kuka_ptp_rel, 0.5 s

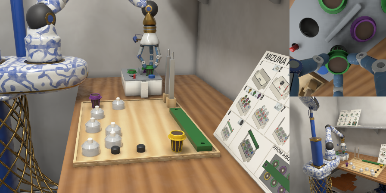R joints -50 47 -48 102 41 51 -29, 514 111 128, 0 -4 -100, 98 21 0, 35, tips 0 -25 147, 23 14 147, -21 14 147. Torso joints 585. Base. Camera 278 -1319 394, 14 95 -28, 99 -15 0

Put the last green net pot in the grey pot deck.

PTP_REL {A1 0.81, A2 3.10, A3 1.49, A4 0.43, A5 3.44, A6 -2.88, A7 -2.18}
GRIP(20.3)
SET_thumb({thumb_x 0.0, thumb_y -4.6, thumb_z 1.3})
SET_index({index_x 3.0, index_y 2.7, index_z 2.2})
SET_middle({middle_x -2.8, middle_y 0.5, middle_z 1.1})
